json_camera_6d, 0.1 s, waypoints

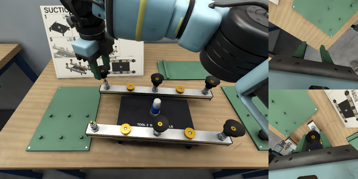R -104 -61 408, 0 65 76, 44 -69 58, 41. L -389 5 343, 0 65 76, 37 71 -60, 46. Base. Head 0 50. Camera 1283, 0 -65 -76
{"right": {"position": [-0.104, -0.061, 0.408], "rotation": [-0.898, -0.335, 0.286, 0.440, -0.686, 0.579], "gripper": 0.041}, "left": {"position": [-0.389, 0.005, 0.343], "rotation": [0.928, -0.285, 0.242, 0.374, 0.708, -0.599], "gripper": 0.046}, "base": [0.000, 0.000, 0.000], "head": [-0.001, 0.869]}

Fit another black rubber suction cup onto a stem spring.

{"right": {"position": [-0.103, -0.050, 0.422], "rotation": [-0.896, -0.338, 0.288, 0.444, -0.685, 0.578], "gripper": 0.034}, "left": {"position": [-0.389, 0.005, 0.343], "rotation": [0.933, -0.278, 0.229, 0.360, 0.710, -0.606], "gripper": 0.046}, "base": [0.000, 0.001, 0.000], "head": [0.000, 0.876]}
